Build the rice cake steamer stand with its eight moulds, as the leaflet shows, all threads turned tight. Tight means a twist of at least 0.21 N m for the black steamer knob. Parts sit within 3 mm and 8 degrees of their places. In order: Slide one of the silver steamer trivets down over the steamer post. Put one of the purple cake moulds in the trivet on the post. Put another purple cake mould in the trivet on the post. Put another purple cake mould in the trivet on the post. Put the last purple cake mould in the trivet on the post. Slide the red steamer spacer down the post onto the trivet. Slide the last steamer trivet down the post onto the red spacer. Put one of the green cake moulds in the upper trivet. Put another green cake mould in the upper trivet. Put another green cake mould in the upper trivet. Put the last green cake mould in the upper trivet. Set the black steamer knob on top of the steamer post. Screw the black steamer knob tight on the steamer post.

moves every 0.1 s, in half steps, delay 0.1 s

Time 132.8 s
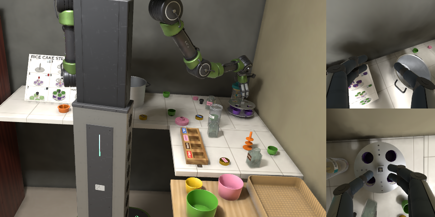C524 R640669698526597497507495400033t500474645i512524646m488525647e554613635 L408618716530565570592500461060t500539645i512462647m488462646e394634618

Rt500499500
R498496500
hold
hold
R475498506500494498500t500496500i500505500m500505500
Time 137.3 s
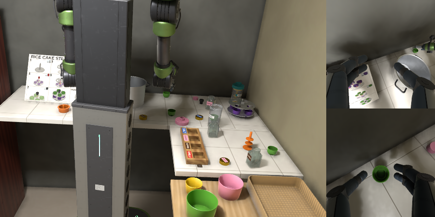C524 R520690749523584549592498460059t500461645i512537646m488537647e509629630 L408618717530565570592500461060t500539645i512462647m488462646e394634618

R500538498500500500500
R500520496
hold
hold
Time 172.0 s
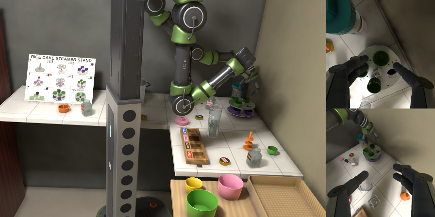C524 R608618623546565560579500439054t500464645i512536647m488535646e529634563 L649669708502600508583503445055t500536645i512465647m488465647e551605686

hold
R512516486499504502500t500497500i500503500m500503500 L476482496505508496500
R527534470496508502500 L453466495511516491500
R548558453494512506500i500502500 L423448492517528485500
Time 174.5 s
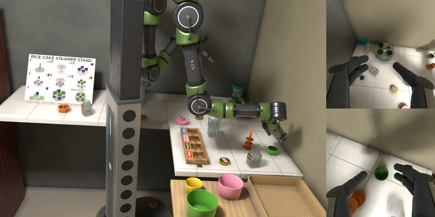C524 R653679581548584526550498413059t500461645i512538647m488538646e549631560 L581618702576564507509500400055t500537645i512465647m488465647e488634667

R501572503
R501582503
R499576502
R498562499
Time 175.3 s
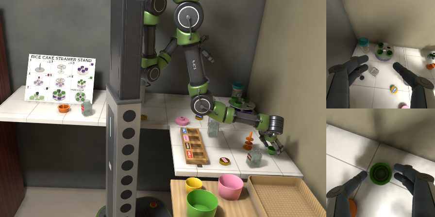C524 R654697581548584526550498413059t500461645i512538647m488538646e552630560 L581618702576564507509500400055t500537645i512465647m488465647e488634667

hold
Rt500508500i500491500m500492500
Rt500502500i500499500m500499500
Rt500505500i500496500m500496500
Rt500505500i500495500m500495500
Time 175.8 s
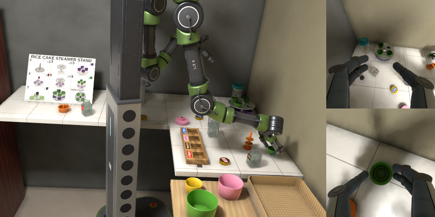C524 R654697581548584526550498413052t500465645i512534647m488534647e552630560 L581618702576564507509500400055t500537645i512465647m488465647e488634667

Rt500505500m500495500
Rt500505500i500494500m500495500
Rt500501500i500499500m500499500
R497494501t500504499i500496499m500497499
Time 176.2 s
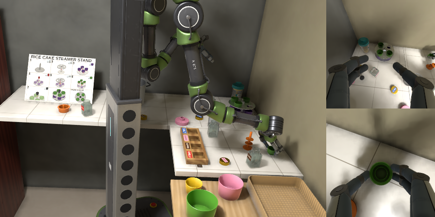C524 R654697581548584526550498413044t500469645i512530647m488530647e552630560 L581618702576564507509500400055t500537645i512465647m488465647e488634667

R496474502t500509498i500493498m500494499
R496452509t500511497i500491497m500492498
R496440538500502500500i500492498
R495440572500504500500t500511497i500491498m500492498
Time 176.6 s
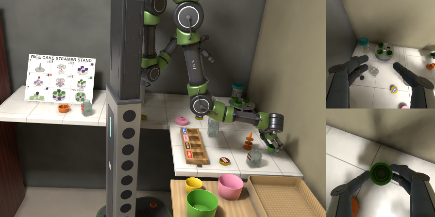C524 R654691583548584525550498413041t500471645i512529646m488529646e551631561 L581618702576564507509500400055t500537645i512465647m488465647e488634667

R493450611500508500500t500510498
R493458640500510500500
R492464659501510498500
R489468666501510498500
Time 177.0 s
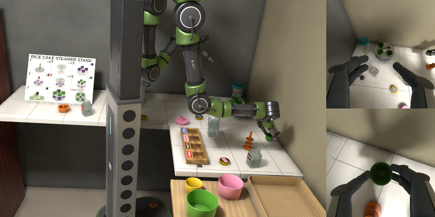C524 R653684602549584523545498411041t500471645i512529646m488529646e548631565 L581618702576564507509500400055t500537645i512465647m488465647e488634667

R490468669501512498500
R489468671503512499500
R490468672503512499500
R490468672503512499500
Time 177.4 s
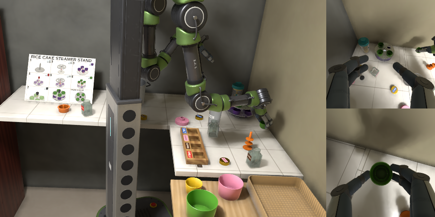C524 R652679629550584519539498408041t500471645i512529646m488529646e550631572 L581618703576564507509500400055t500537645i512465647m488465647e488634667

R489468671501510498500
R489466671501510498500
R489466671501510498500
R490466669503512499500
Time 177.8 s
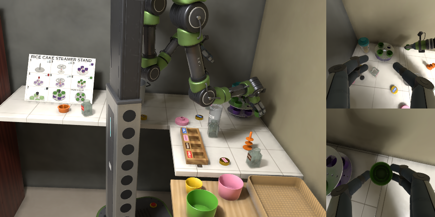C524 R651675656552584516533498406041t500471645i512529646m488529646e556627582 L581618703576564507509500400055t500537645i512465647m488465647e488634667

R490468662503512499500
R491472650502510501500
R492490627500508500500
R492508601500506500500
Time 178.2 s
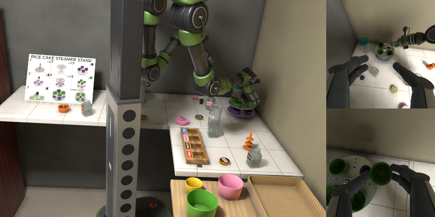C524 R650671681552584513528498404041t500471645i512529646m488529646e563620597 L581618703576564507509500400055t500537645i512465647m488465647e488634667

R494528563
R496536531
R497530508
hold
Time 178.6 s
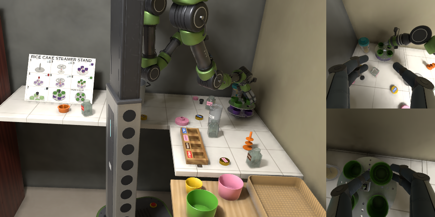C524 R649676689553584512526498403041t500471645i512529646m488529646e565616603 L581618703576564507509500400055t500537645i512465647m488465647e488634667

hold
hold
hold
R499500497
hold
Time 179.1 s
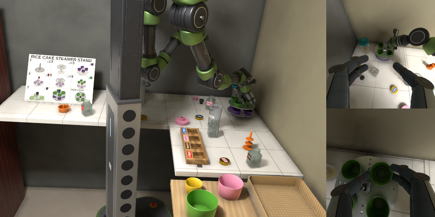C524 R649677689553584512526498403041t500471645i512529646m488529646e565616603 L581618703576564507509500400055t500537645i512465647m488465647e488634667

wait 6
R498498496
hold
hold
hold
R499500497
R501504496501502503500
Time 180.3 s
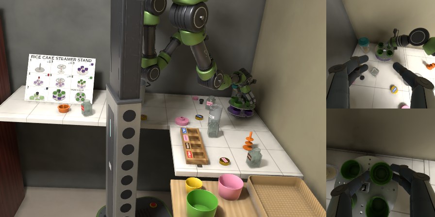C524 R650677689553584512526498403041t500471645i512529646m488529646e566616603 L581618703576564507509500400055t500537645i512465647m488465647e488634667

R501508496
R499508497
R499510497
R497508498
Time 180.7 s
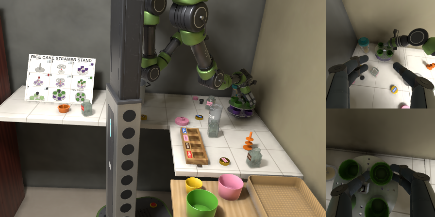C524 R650679689552585512525498403041t500471645i512529646m488529646e566615604 L581618703576564507509500400055t500537645i512465647m488465647e488634667

R497506498
hold
hold
hold
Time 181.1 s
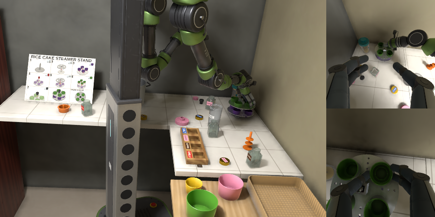C524 R649680689552585512525498403042t500470645i512529646m488529646e566615604 L581618703576564507509500400055t500537645i512465647m488465647e488634667

Rt500507499i500493499m500494499
Rt500503500i500498500m500498500
Rt500499500i500501500m500501500
R499496497t500498500i500502500m500502500
R499482497t500497500i500503500m500503500
R498464496t500496500i500504500m500504500
R498444496
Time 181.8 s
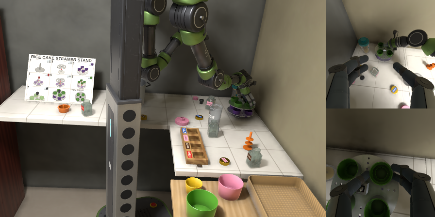C524 R650678689552585512525498403047t500468645i512532647m488531646e566615603 L581618703576564507509500400055t500537645i512465647m488465647e488634667

R498436496t500497500i500503500m500503500
R498448496
R499468497
Rt500499500m500501500
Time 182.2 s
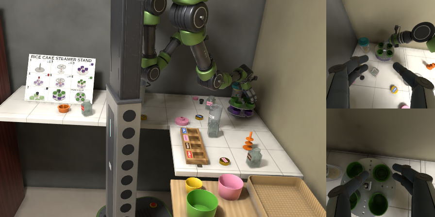C524 R649670689552585512525498403053t500465645i512535647m488534646e565616602 L581618703576564507509500400055t500537645i512465647m488465647e488634667

hold
hold
hold
R483484486501492498500 L499512504500490507500t500495500i500505500m500505500
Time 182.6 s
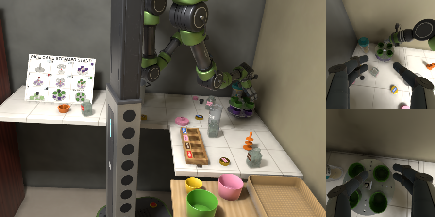C524 R650669689552585512525498403054t500464645i512535647m488535646e565616603 L581618703576564507509500400055t500537645i512465647m488465647e488634667

R466470472502486497500 L499528512497478515500
R444454455503476492500 L501550520496464524500m500505500
R429442440504470491500 L501564527494454530500t500497500
R415430429506464487500 L501578534491444535500t500499500
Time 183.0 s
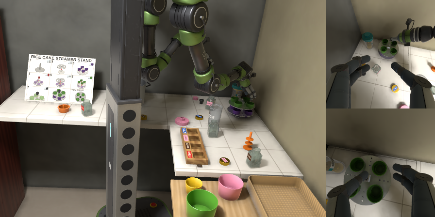C524 R643663684553583519535499406054t500464645i512535647m488535646e559622595 L581624706567572517524500403045t500532645i512469647m488469647e487634666

R405418419506458487500 L502588540486438539500
R397412414509454487500 L503598545482432541500
R392408410509452487500 L505602549478430540500
R390406409511450488500 L504604551473428540500
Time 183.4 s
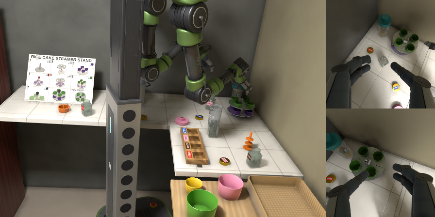C524 R628650671552578535556499417054t500464645i512535647m488535646e547630581 L581640714541586529556500417045t500531645i512470647m488470647e488634667

R387406410511450488500 L504602551468428536500
R388404408512450489500 L504602551466428533500
R390406409512450489500 L503602553464428529500
R394410414511452491500 L503600553462430525500
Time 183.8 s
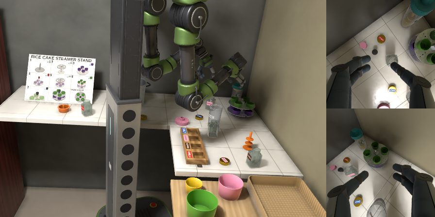C524 R610635658545572553576500435054t500464645i512535647m488535646e536633570 L582657722513597522584501445045t500531645i512470647m488470647e494633671

R402416420512456493500 L501596552462434520500
R414428430511460495500 L501590544467442514500
R426438441511466495500 L500584536473454508500
R442452454508474496500 L497574522482470505500
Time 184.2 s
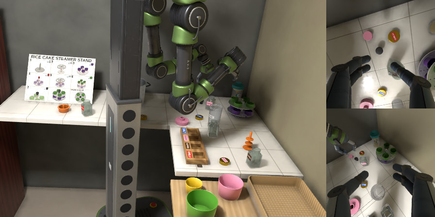C524 R596623646535566566589500454054t500464645i512535647m488535646e530634565 L582672729499600504597502476045t500531645i512470647m488470647e500632677

R455462463507480497500 L498560511491482503500
R472476477 L496540502
L498522499
L498508499501500498500
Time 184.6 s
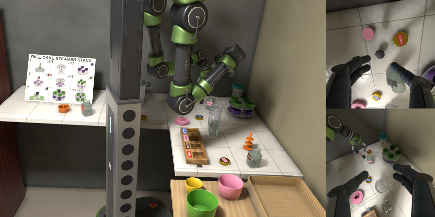C524 R590618642530564571592500461054t500464645i512535647m488535646e528634564 L582680731497600500599503483045t500531645i512470647m488470647e501632678

R498498496
hold
hold
L497520498
L497542498
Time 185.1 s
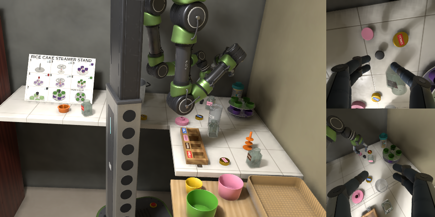C524 R590618642529564571592500462054t500464645i512535647m488535646e529634564 L582680731498600500598502483045t500531645i512470647m488470647e500632677

L497566498
L498574499
L498568499
L498556499
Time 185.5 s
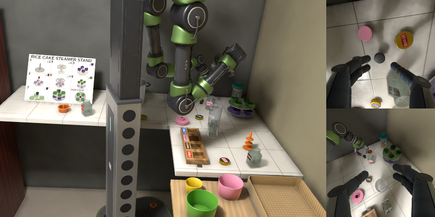C524 R590618642530564571592500462054t500464645i512535647m488535646e529634564 L582690731497600500598503483045t500531645i512470647m488470647e500632677

L497536498
hold
hold
hold
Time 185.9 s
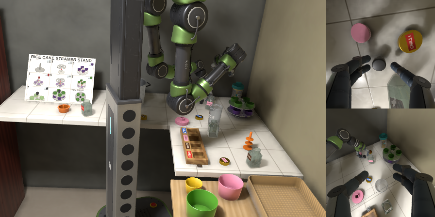C524 R590618642530564571592500462054t500464645i512535647m488535646e529634564 L581696731498600500598502483045t500531645i512470647m488470647e500632677

hold
Lt500496500i500505500m500505500
L497500498t500488500i500512500m500512500
hold
Lt500496499i500503499m500503499
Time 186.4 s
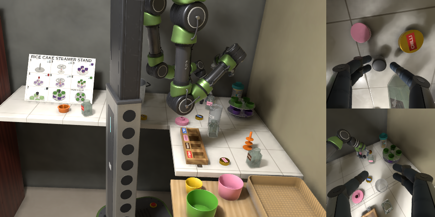C524 R590618642529564571592500462054t500464645i512535647m488535646e529634564 L581697731498600500598502483032t500525645i512476647m488476647e500632677

Lt500498500i500503500m500503500
Lt500496499i500504499m500504499
Lt500490497i500509498m500509498
Lt500486495i500512496m500512496
hold
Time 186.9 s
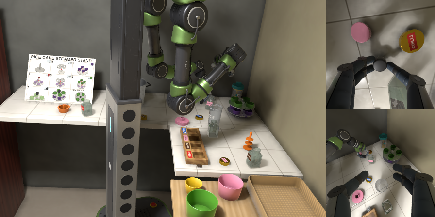C524 R590618642530564571592500462054t500464645i512535647m488535646e529634564 L581697730498600500598502483023t500521645i512480647m488480647e500632677

L498494499
L500474500
L503450499
L518426495500498500500
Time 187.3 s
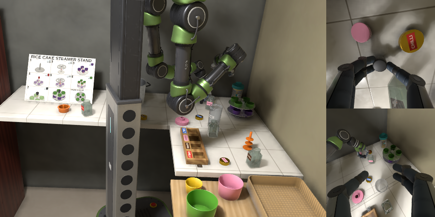C524 R590618642530564571592500462054t500464645i512535647m488535646e529634564 L581695731498600500598502483022t500520645i512481646m488481646e500632677

L538410490
L566400481501494503500
L590396474499492504500
L613402465499492504500
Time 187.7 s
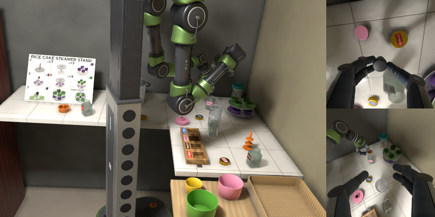C524 R590618642530564571592500461054t500464645i512535647m488535646e529634564 L588681729497600500599503485022t500520644i512481646m488481646e505631679

L628412453499490504500
L636424442501490503500
L638432431500490500500
L635440422501490498500
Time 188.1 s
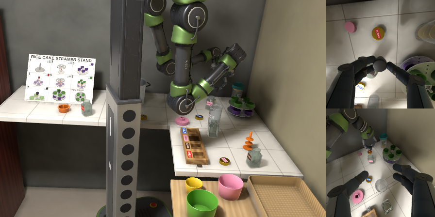C524 R590618642530564571592500461054t500464645i512535647m488535646e529634564 L608668722494600500599506490022t500520645i512481646m488481646e520626683

L630448414501490496500
L622464408501490496500
L611482411499492494500
L594500418499494494500
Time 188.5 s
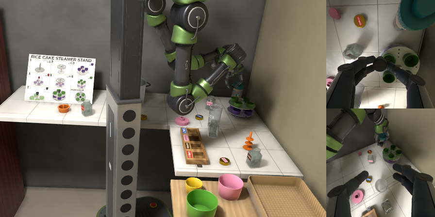C524 R590618642530564571592500461054t500464645i512535647m488535646e528634564 L628661709495600500600505495022t500520645i512481646m488481646e534619681

L575514432499494494500
L548528453501496496500
L525536473
L508528488
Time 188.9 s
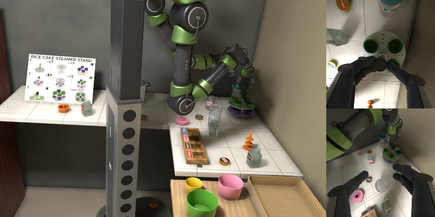C524 R590618642530564571592500461054t500464645i512535647m488535646e528634564 L640663699497600500600503498022t500520645i512481646m488481646e541616679

L501516496
hold
hold
hold
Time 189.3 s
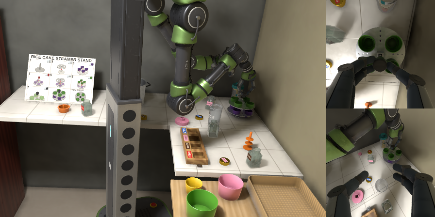C524 R590618642530564571592500461054t500464645i512535647m488535646e528634564 L641666698498600500600502498022t500520645i512481646m488481646e540616678

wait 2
L497500501
L497506501
L496510499
L497514498499500502500
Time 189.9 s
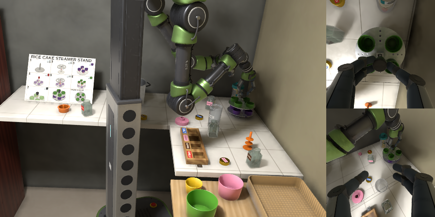C524 R590618642529564571592500461054t500464645i512535647m488535646e528634564 L641667698498600500600502498022t500520645i512481646m488481646e540616678

L497514498
L497512498
L497512498
L496514499
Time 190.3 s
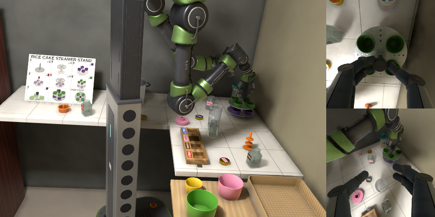C524 R590618642529564571592500461054t500464645i512535647m488535646e528634564 L641669698497600499600503498022t500520645i512481646m488481646e540616678

L497514501
L497514501
L498510499
hold
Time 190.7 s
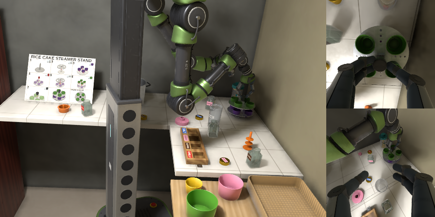C524 R590618642529564571592500462054t500464645i512535647m488535646e528634564 L641672698497600499600503498022t500520645i512481646m488481646e540616678

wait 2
L498498499501500498500
L498498499502508494500
L498498499502542494500
L498498496501580496500
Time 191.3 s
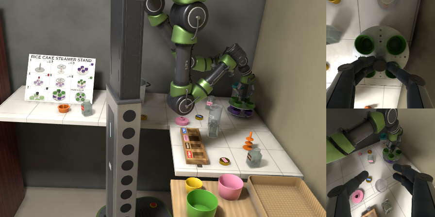C524 R590618642529564571592500462054t500464645i512535647m488535646e528634564 L641672698498600500600502496022t500520645i512481646m488481646e540616678

L498498496501612498500
L498498496498628499500
L498498496498634499500
L498498496497634498500
